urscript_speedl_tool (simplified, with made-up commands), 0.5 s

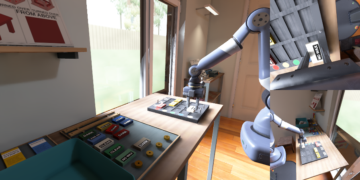R 345 323 837, 0 100 0, 79 0 -61, 39. Base. Camera 395, 0 24 97, 100 1 0

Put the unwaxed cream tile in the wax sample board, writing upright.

speedl(in_tool([0.025, 0.008, 0.036, 0.00, -0.01, -0.02]), a=5)
rq_move(185)
set_base([0.000, 0.000, 0.000])
